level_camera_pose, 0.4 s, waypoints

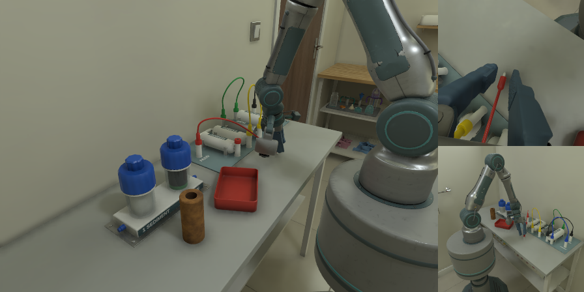R 219 466 877, 28 92 27, -23 33 -91, 27. Base. Camera 508, 0 46 89, 100 0 0
R555616469528592527477533409027 B500500500

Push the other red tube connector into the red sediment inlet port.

R549621473541588524469538413027
